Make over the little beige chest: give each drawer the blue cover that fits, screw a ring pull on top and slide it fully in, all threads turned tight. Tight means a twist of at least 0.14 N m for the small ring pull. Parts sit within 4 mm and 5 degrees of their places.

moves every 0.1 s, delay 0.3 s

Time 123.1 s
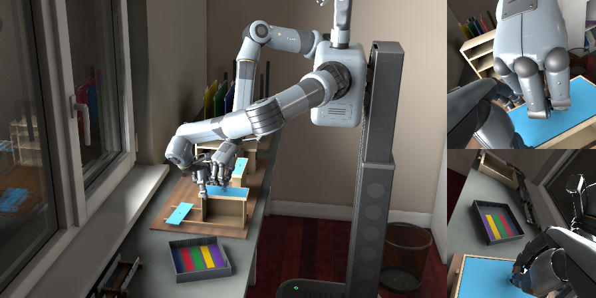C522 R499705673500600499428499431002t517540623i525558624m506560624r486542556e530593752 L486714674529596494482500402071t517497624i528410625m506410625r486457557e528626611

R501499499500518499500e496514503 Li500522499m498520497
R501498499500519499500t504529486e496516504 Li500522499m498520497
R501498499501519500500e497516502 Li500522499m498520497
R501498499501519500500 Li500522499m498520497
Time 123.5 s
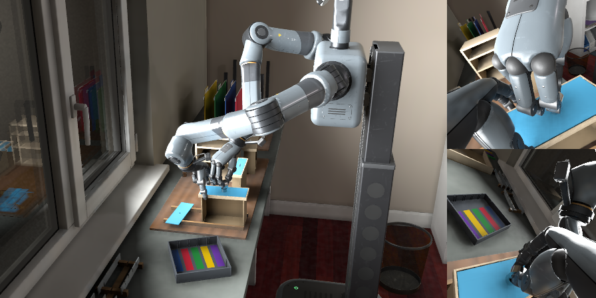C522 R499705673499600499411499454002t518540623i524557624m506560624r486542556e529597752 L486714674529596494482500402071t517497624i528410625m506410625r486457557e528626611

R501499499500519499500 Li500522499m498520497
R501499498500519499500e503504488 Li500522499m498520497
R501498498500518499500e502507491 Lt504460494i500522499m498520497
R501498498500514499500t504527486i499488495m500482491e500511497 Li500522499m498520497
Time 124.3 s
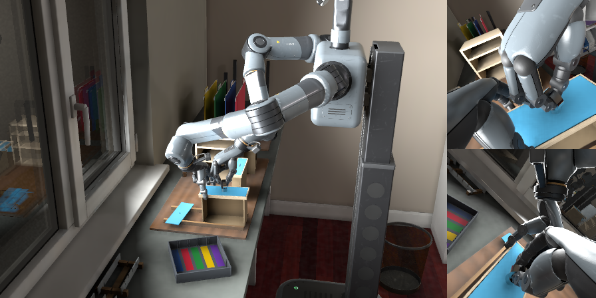C522 R499705673499600500400499503000t517542622i524555623m506561624r486542556e529607748 L486714674529596494481500402071t517497624i528410625m506410625r486457557e528626611

R501498498499506499500e499511502 Lt503459494i500522499m498520497
R500498498499507499500 Li500522499m498520497
R500498499500507499500e500513502 Li500522499m498520497
R501500500500498500500e499499500 L500500500500500500500i500522499m498520496
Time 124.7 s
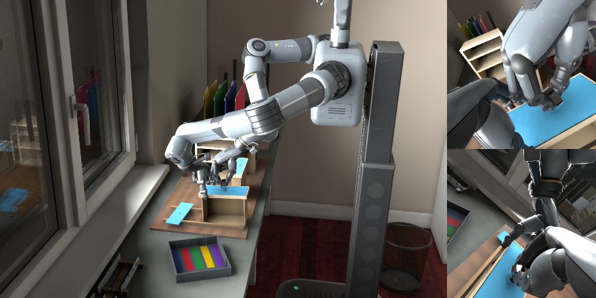C522 R499705673499600500401499511000t517542622i524555623m506561624r486542556e529610748 L486714674529596494481500402071t517497624i528410625m506410625r486457557e528625611

Rt505526487m500481489 Li500522499m498520496
R500499499 Li500522499m498520496
Rt504524488i499490496m500481490 Li500522499m498520497
Li500522499m498520497
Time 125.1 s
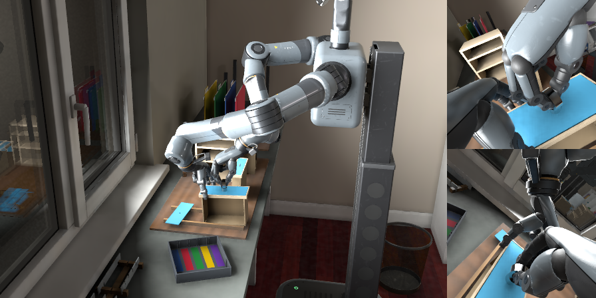C522 R499705673498600500401498513000t517543622i524554623m506561624r486542556e529612748 L486714673529595494481500402071t517497624i527410625m506410625r486457557e528626611

R501499499500502499500 Li500521499m498520496
R501498499499506498500e500509502 Li500521499m498520496
R501497498499510497500e500518504 Li500522499m498520496
R501498498499511497500e501523502 Li500522499m498520496
R502499498500512498500e502524500 Lt504459494i500521499m498520496
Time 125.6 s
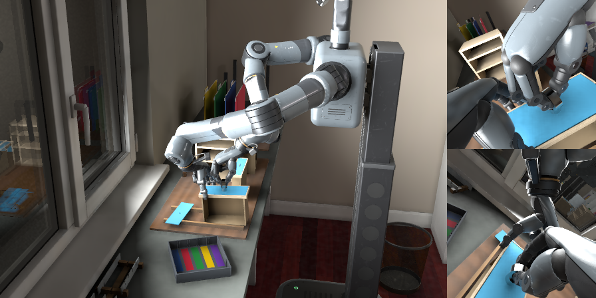C522 R499705673499600500402499517000t517543622i524553623m506560624r486542556e529614749 L486714673530595494481500402071t517497624i528410625m506410625r486457557e528625611

R501498498500512499500e504523498 Li500521499m498520497
R501499499500512499500t505523489i499489495e504520497 Li500521499m498520497
R501499499499512500500 Li500521499m498520496
R500500500500500500500 L500500500500500500500i500521499m498520496
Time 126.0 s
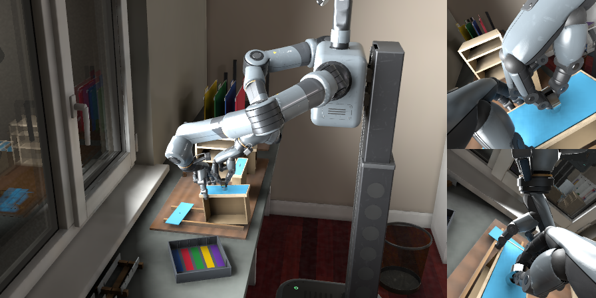C522 R499705673501600500405501532000t516543622i524553623m506561624r486542556e529621749 L486714673530595494480500402071t517497624i527410625m506410625r486457557e528626611

Li500521499m498520496
L499500501i500521499m498520496
Li500521499m498520496
Li500521499m498520496
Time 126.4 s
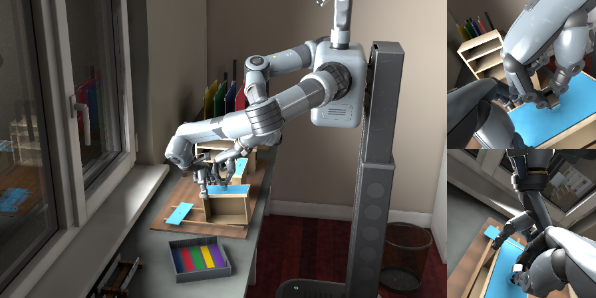C522 R499705673500600500407500537000t516543622i524553622m506560624r486542556e530626749 L487714673530595494480500402071t517497624i527410625m506410625r486457557e527626611

Rt505522490i499490496m500482491 Li500521499m498520496
Rt503511496i500495498m500491496 Li500521499m498520496
Rt500499500i500501500m500499500 Li500521499m498520496
Rm500501500 Li500521499m498520496
Rt500499500i500502500m500502500 Li500521499m498520496
Rt500500499i500502500m500502500 Li500521499m498520496
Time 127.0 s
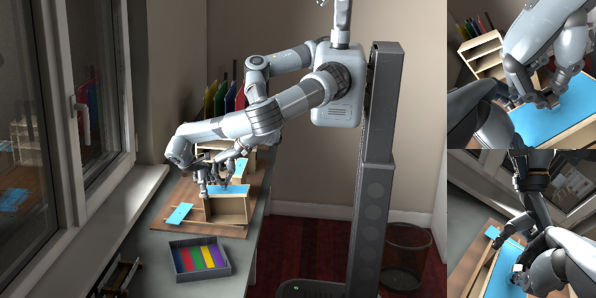C522 R499705673500600500407500537000t517542622i524553623m506560624r486542556e530626749 L487714673530595493480500402071t517497624i527410625m506410625r486457557e528626611

Rt500498499i500503500m500503499 Lt505459494i500521499m498520497
Rt500488500i501512501m500509500r500499504 Li500521499m498520497
Rt501479500i502519501m500514500r500499505 Li500521499m498520497
Rt502474500i502519502m500515501r500499505 Lt504459494i500521499m498519497
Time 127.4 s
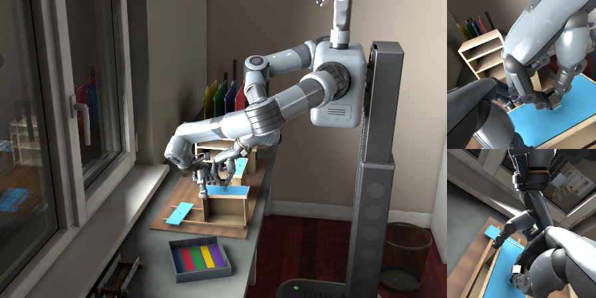C522 R499705673501600500407501538005t516538623i524556623m506563624r486542556e530626749 L486714673530595494480500402071t517497624i527410625m506410625r486457557e528626611

Rt501484500i501511501m500508500r500499506 Li500521499m498519497
Rt500495500r500499505 Li500521499m498519497
Rt500503501i500501500r500499504 Li500521499m498519497
Li500521499m498519497
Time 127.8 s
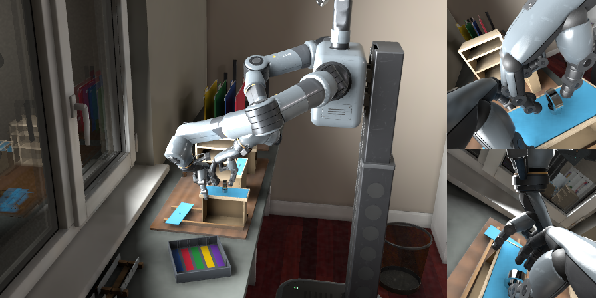C522 R499705673501600500407501538045t517515623i526575625m506578624r487541562e530626749 L486714673530595494480500402071t518497624i527410625m506410625r486457557e528626611

Rm500502501r500500501 Lt503459494i500521499m498519497
Li500521499m498519497
Li500521499m498519497
Li500521499m498519497
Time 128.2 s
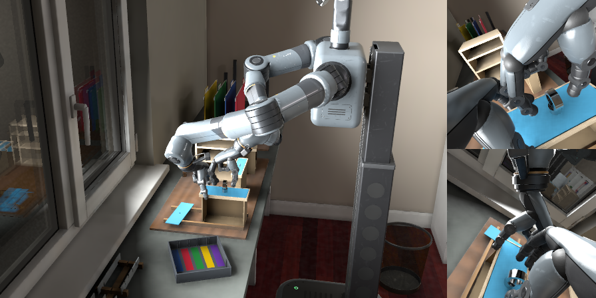C522 R499705673501600500407501538046t517515624i526577625m506578624r487540566e530626749 L486714673530595494480500402071t518497624i527410625m506410625r486457557e528626611

Re501505502 Li500521499m498520497
Re503518506 Li500521499m498520497
R500499500m500501499e505527508 Li500521499m498519497
Re507530508 Li500521499m498519497
Re509530506 Li500521499m498519497
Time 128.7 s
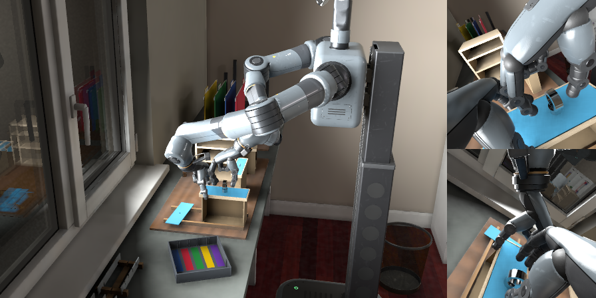C522 R499705673501600500407501538046t517516624i526577625m506579625r487540567e531629750 L486714673530595494480500402071t517497624i527410625m506410625r486457557e527626611

Rt499502500i500498500m500499500e510528505 Li500521499m498520497
R501500500500495501500t499505500i500496500m500496500 Li500521499m498520497
R501500499500487501500m500496500 Li500521499m498519497
R501500498499479500500t500500499i500499500m500499500e492489517 Li500521499m498519497
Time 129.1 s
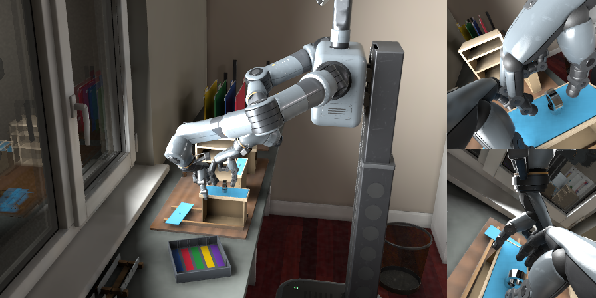C522 R499705673501600500407501538046t517516624i526577625m506579624r487540567e535642752 L486714673530595494480500402071t517497624i527410625m506410625r486457557e527626611

R502500498499473500500t501506499i500497500m500498500r500500499 Li500521499m498519497
R502500499500470500500t500501500i500499500m500499500r500500501 Li500521499m498520497
R501500500500469500500t500503500i500498500r500501500 Li500521499m498520497
R500500501500469500500t500498501i500501500m500499501r500500501e493486525 Li500521499m498519497
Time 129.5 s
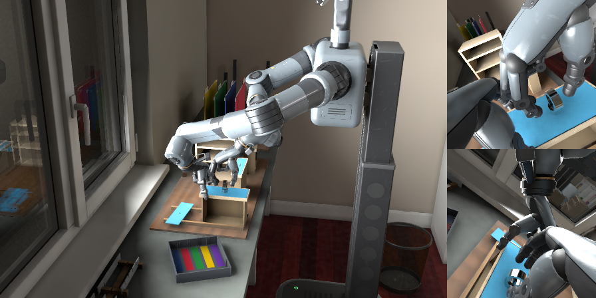C522 R499705672500600500401500515039t517519623i526574625m506575624r487540567e532640759 L486714673530595494480500402071t517497624i527410625m506410625r486457557e528626611

R501500501500468500500t500499500m500499500 Li500521499m498519496
R501499500500468499500m500499500 Li500521499m498519497
R501499500499469499500e496484517 Li500521499m498519497
R500500500499468500500 Li500521499m498519497
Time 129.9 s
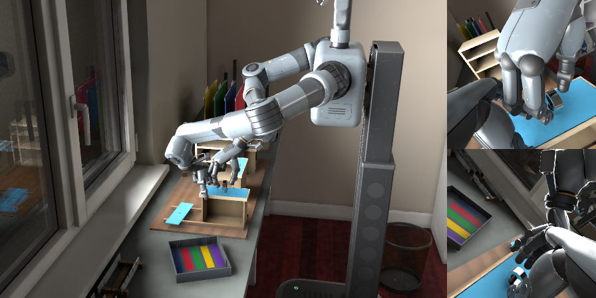C522 R500705672500600501405500468036t517521624i526573625m506574625r487540567e529634769 L486714673530595494480500402071t517497624i527410625m506410625r486457557e528626611

R500500500500468500500 Li500521499m498519497
R500501501500468499500r500500499 Li500521499m498519497
R501500501500469499500e495468495 Li500521499m498519497
R501500501500473500500 Li500521499m498519497
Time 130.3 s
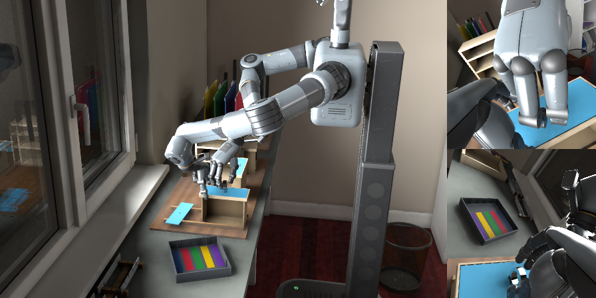C522 R500705672500600501431500427036t517521623i526573625m506573624r487540567e528627775 L486714673530595494480500402071t517497624i527410625m506410625r486457557e528626611

R500500500500478500500 Li500521499m498519497
R500500500500480499500 Li500521499m498519497
R499500501500482500500e501476481 Li500521499m498519497
R499499500500482501500e500508500 Li500521499m498519497
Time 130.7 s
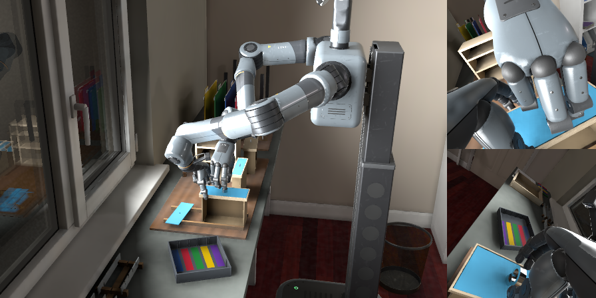C522 R500705672500600501468501405036t517521623i526573625m506573624r487540566e526613771 L486714673530595494480500402071t517497624i527410625m506410625r486457557e528626611

R501500500500482500500 Li500521499m498519497
R501499501500481499500 Li500521499m498519497
R500500502501476500500 Li500521499m498519497
R501500501501470500500 Li500521499m498519497
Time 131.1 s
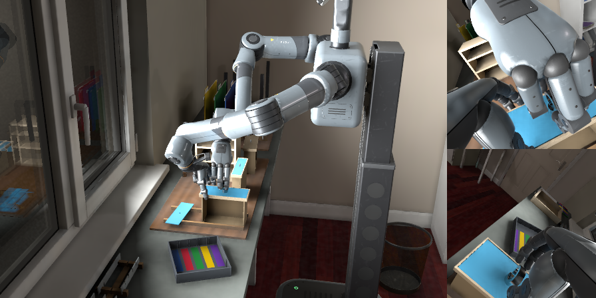C522 R500705672499600500492500400036t517521623i526573625m506573624r487540566e526609767 L486714673530595494480500402071t517497624i527410625m506410625r486457557e528626611

R501500499500468500500 Li500521499m498519497
R500499499500468500500 Li500521499m498519497
R500500501500471500500 Li500521499m498519497
R501500501500477500500 Li500521499m498519497
